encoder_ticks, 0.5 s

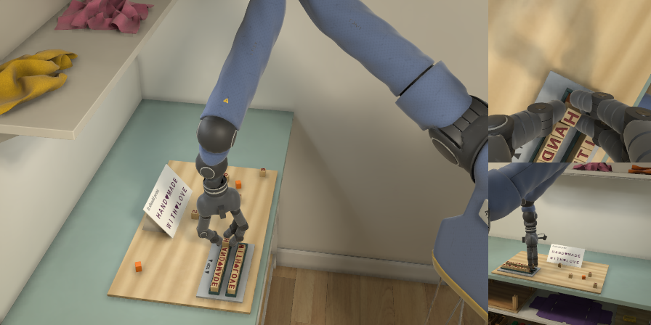R joints -36 131 7 121 -52 15 -30, 545 -523 855, -14 -5 -99, -97 18 13, 6, tips 0 -16 175, 15 10 175, -15 17 178. Torso joints 620. Base. Camera 1017 576 1920, -36 -74 -57, -90 43 1
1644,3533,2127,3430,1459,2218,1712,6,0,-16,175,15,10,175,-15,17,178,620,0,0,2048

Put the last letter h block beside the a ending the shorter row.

1627,3538,2134,3426,1468,2215,1692,0,0,-11,173,15,9,175,-15,8,175,620,0,0,2048
